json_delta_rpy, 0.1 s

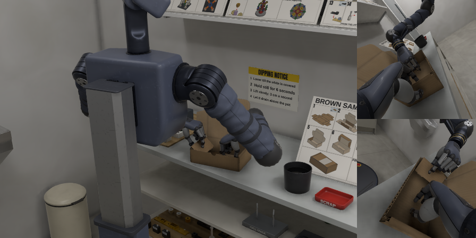R 472 -107 17, 1 -1 -100, -3 100 -1, 8, tips 14 29 124, 16 60 124, 7 44 74, -10 40 66, -21 39 60. L 462 33 55, 1 -35 -94, -3 94 -35, 12, tips 15 -28 124, 16 -66 125, 6 -43 72, -10 -40 64, -21 -39 58. Base. Camera -1136 -872 878, 79 50 -36, 51 -86 -4

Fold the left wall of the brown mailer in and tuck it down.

{"right": {"grip": 0.11, "thumb": {"thumb_x": 0.9, "thumb_y": -0.7, "thumb_z": 0.7}, "index": {"index_x": -0.1, "index_y": 1.1, "index_z": 0.6}}, "left": {"position": {"x": 0.5, "y": -0.3, "z": -0.8}, "rotation": {"roll": 2.3, "pitch": 0.1, "yaw": 0.0}, "grip": 0.00, "thumb": {"thumb_x": -0.7, "thumb_y": -1.0, "thumb_z": -0.2}, "ring": {"ring_x": 0.0, "ring_y": -0.5, "ring_z": -1.3}, "little": {"little_x": -0.1, "little_y": -0.5, "little_z": -1.0}}}
